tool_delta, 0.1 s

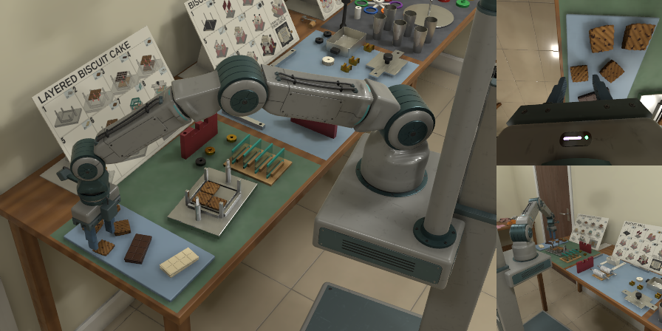R -323 1128 1094, -1 100 0, 47 1 88, 50. Base. Camera 1982, 1 64 77, 100 -1 0

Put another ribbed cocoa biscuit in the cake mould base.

R500501515500500498500 B500500500
